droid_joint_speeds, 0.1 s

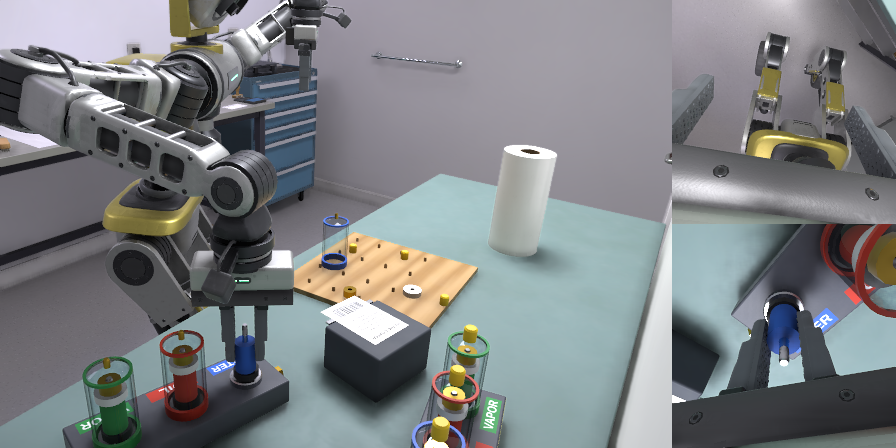R joints 64 113 -79 96 -81 76 -114, 222 -607 78, 0 0 -100, -99 -10 0, 23. L joints 125 40 -82 126 -50 97 -89, 254 115 287, 0 0 -100, 0 -100 0, 110. Torso joints 377. Base. Camera 311 -1145 476, 2 92 -39, 100 0 5

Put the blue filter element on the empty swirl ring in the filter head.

[-0.01, 0.00, 0.01, 0.00, -0.01, 0.00, 0.01, 0.70, 0.00, 0.00, 0.00, 0.00, 0.00, 0.00, 0.00, 0.00, 0.000, 0.000, 0.000, 0.00]
